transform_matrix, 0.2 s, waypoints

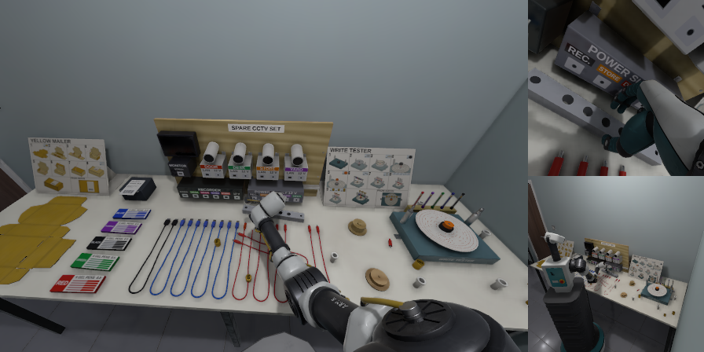R 599 -360 50, 11 -9 -99, 78 -61 14, 44, tips 15 17 124, 23 76 125, 6 77 125, -10 40 66, -21 39 59. Base. Camera 71 -43 738, 70 -35 -62, -45 -89 0
matrix: 0.618 0.778 0.113 0.599 0.787 -0.611 -0.086 -0.360 0.002 0.142 -0.990 0.050; gripper: 0.044; thumb: 0.015 0.017 0.124; index: 0.023 0.076 0.125; middle: 0.006 0.077 0.125; ring: -0.010 0.040 0.066; little: -0.021 0.039 0.059
base: 0.000 0.000 0.000

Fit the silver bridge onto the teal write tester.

matrix: 0.618 0.778 0.112 0.604 0.786 -0.612 -0.085 -0.362 0.002 0.141 -0.990 0.020; gripper: 0.045; little: -0.022 0.040 0.059
